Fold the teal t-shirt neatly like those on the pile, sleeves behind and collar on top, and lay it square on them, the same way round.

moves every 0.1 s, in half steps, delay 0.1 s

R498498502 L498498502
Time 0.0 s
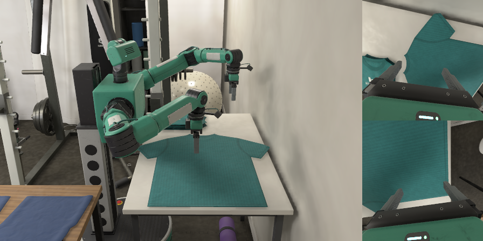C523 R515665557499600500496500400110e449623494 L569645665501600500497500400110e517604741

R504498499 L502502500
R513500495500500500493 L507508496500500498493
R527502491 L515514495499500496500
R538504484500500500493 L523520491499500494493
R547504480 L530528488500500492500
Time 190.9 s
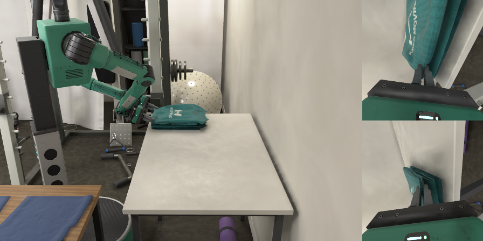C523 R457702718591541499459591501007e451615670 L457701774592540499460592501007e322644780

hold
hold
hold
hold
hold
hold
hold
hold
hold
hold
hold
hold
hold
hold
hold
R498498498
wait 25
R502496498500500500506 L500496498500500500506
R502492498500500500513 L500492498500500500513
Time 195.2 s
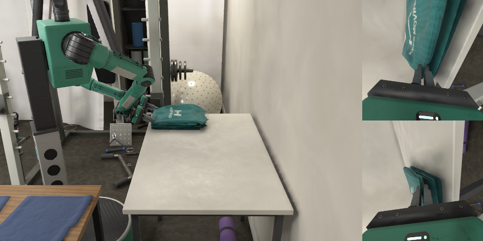C523 R457703718592540499460592501007e451615670 L457702774592540499460592501007e322644780

R502490498 L502490498
R502492498500500500506 L502494498500500502507
R504490497 L504490497
R504492497 L502492498
R502494498
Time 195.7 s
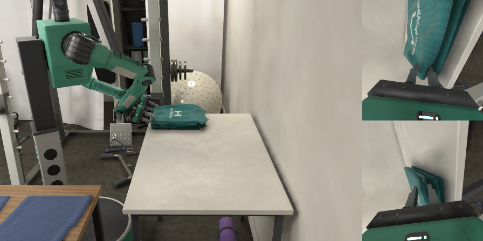C523 R457701718591540499460591501026e452613670 L458699773591540499460591501026e322643782

hold
R495498497 L497498496
R493498497 L493498497
R487498498 L487498498
R483498497 L484498499
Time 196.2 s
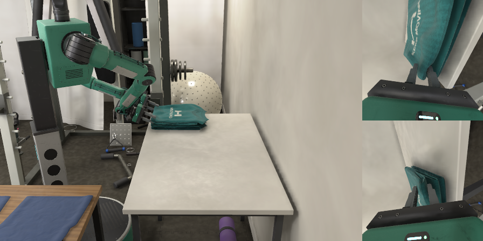C523 R457700718591540499460591501026e452613670 L457699773591540499460591501026e321643782

R479500498 L479498498
R477498498 L475498499
R475498499 L473498499
R473498497 L473498499
R473498497 L475496497
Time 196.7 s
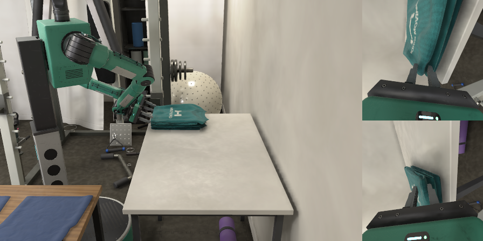C523 R451700718591540499460591501026e449615671 L451699774591540499460591501026e315642782

R475498499 L475498497
R477498498 L477498498
R479498498 L479498498
R479494498 L481494498
R481490498500500500504 L481490498500500500504
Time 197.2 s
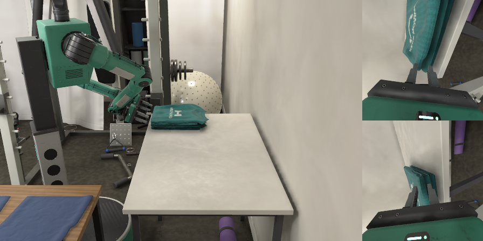C523 R445700718591540499460591501026e447616673 L446699774591540499460591501026e311642781

R485484497 L484482499
R489478498500500500506 L487476498500500500504
R491470498500500502500 L492472500
R495464497501500504504 L496464499500500502504
R498456498501500506500 L498456498499500506500
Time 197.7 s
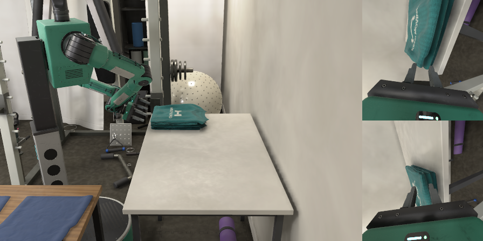C523 R442695718591541499459591501037e449613673 L442694774591541499459591501037e307637785

R498450498500500508504 L498448498500500510505
R498444498500500510500 L498442498500500512500
R497440496500500512504 L498440498500502512504
R497438496500500512500 L498440498500502512500
R499442496500500512503 L498442498500502512503
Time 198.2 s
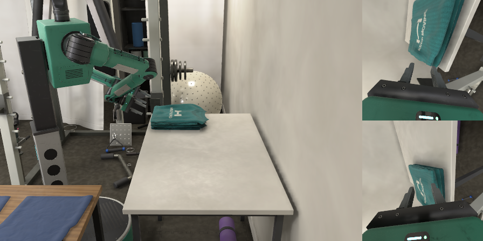C523 R441681718587550499450587501045e457603672 L442680774587549499451587501046e311620800

R500448498500500510500e523452502 L497446496500500512500
R500456498500500508500e516442511 L499454496500500512500
R498466498499500506500e508456511 L499466496
R498478498501500504500 L498476498501502504500
R497490496
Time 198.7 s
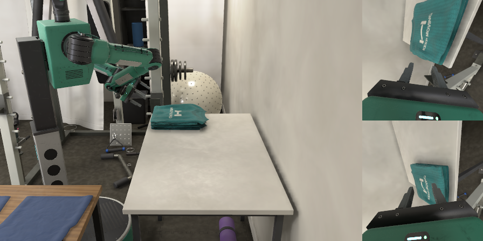C523 R441670719582557499443582500048e461592672 L441669774582557499443582501049e315609807

L502494498500500502500
hold
hold
R500498498
hold
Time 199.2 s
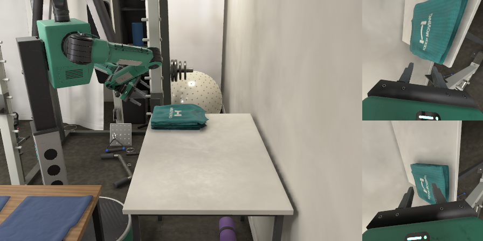C523 R441669718582557499443582501048e461592672 L442668774582558499442582501049e315609807

hold
hold
hold
hold
hold
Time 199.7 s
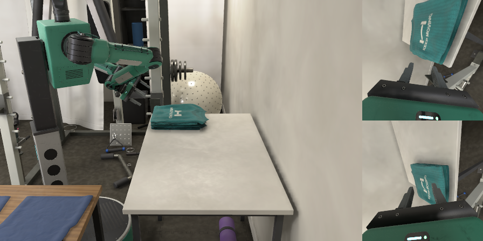C523 R441669719582557499443582501048e461592672 L442668774582558499442582501049e315609807

hold
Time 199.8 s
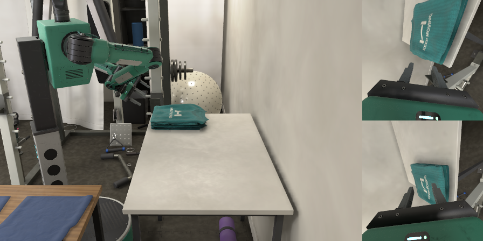C523 R441669719582557499443582501048e461592672 L442668774582558499442582501049e315609807

hold
hold
hold
hold
hold
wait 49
done
